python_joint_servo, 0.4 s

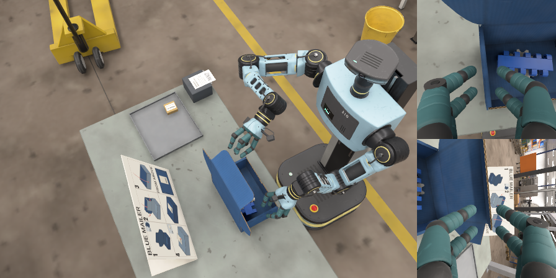R joints 83 34 -64 120 38 -81 73, 556 -34 300, 86 27 -43, 47 -8 88, 27, tips 19 -22 131, 19 22 131, -19 22 131, -19 -22 131. L joints 22 -9 -4 123 -4 -109 87, 525 173 116, 59 -10 -80, -11 -99 5, 28, tips 19 22 131, 19 -22 131, -19 -22 131, -19 22 131. Torso joints 610. Base. Camera 865 522 1530, -17 -46 -87, -89 45 -7
right.servo_j([1.442, 0.602, -1.116, 2.087, 0.662, -1.412, 1.269])
right.gripper.move(0.027)
right.move_thumb(0.019, -0.022, 0.131)
right.move_index(0.019, 0.022, 0.131)
right.move_middle(-0.019, 0.022, 0.131)
right.move_ring(-0.019, -0.022, 0.131)
left.servo_j([0.384, -0.165, -0.066, 2.155, -0.078, -1.906, 1.511])
left.gripper.move(0.028)
left.move_thumb(0.019, 0.022, 0.131)
left.move_index(0.019, -0.022, 0.131)
left.move_middle(-0.019, -0.022, 0.131)
left.move_ring(-0.019, 0.022, 0.131)
torso.move(0.610)
base.move(0.000, 0.000, 0.000)

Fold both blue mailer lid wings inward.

right.servo_j([1.337, 0.796, -0.891, 1.830, 1.256, -1.258, 1.016])
right.move_index(0.019, 0.021, 0.131)
left.servo_j([0.660, -0.014, 0.295, 1.867, 0.539, -1.958, 1.101])
left.gripper.move(0.029)
left.move_index(0.019, -0.023, 0.131)
left.move_middle(-0.019, -0.023, 0.131)
